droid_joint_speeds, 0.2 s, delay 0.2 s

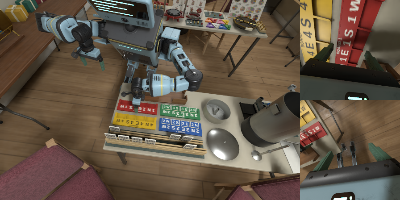R joints 150 39 -88 117 -64 97 -99, 409 -140 242, 0 0 -100, 0 -100 0, 110. L joints 127 41 -101 116 88 -81 -3, 460 160 32, 0 0 -100, -98 -20 0, 97. Torso joints 295. Base. Camera 923 343 833, -55 -12 -83, -30 95 6

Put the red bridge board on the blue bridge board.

[0.00, 0.00, 0.00, 0.00, 0.00, 0.00, 0.00, 0.00, -0.04, 0.00, -0.02, -0.01, -0.04, 0.02, 0.00, 0.12, 0.000, 0.000, 0.000, 0.00]
